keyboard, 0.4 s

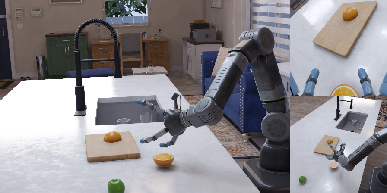R 11 456 1588, -74 37 55, 49 87 8, 150, tips 0 -116 126, 115 0 128, 0 72 147, -73 0 147. Camera 576, -1 21 98, 100 4 0

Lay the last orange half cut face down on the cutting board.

> d25 f6 s37 i15 q7 j4 x1
